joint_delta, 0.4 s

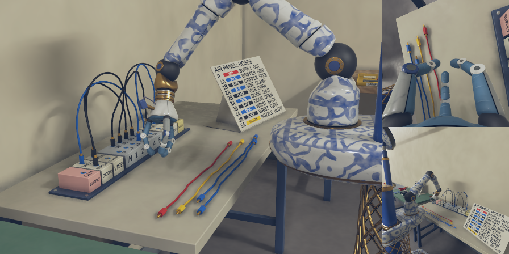R joints 5 45 10 98 36 44 26, 537 152 118, -3 52 -85, 61 -66 -43, 24, tips 0 -20 146, 17 10 147, -17 10 147. Torso joints 595. Base. Camera 110 1279 530, 27 -92 -27, -96 -27 -3

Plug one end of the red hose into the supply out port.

R531498549576619451531500t500500501i500500500m500500500
